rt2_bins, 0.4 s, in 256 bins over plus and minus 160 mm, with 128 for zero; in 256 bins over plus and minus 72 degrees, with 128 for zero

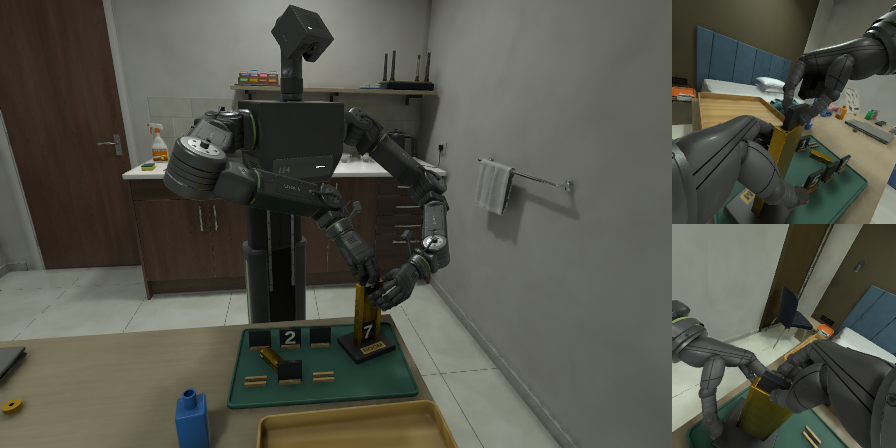R 465 -8 204, 8 32 -94, 100 -7 6, 6, tips 12 29 104, 20 48 105, 6 48 106, -9 36 47, -18 35 43. L 448 20 148, -51 -69 -52, -77 63 -9, 60, tips 13 -3 104, 18 -75 106, 3 -75 105, -10 -76 102, -24 -78 91. Base. Camera 1041 -480 598, -79 51 -34, 54 84 2

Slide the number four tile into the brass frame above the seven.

0 126 124 149 128 128 127 201 128 123 128 128 133 128 128 134 128 128 128 130 128 128 130 128 127 104 128 128 128 66 128 128 128 128 128 128 128 128 128 128 128 128 128 128 128 128 128 128
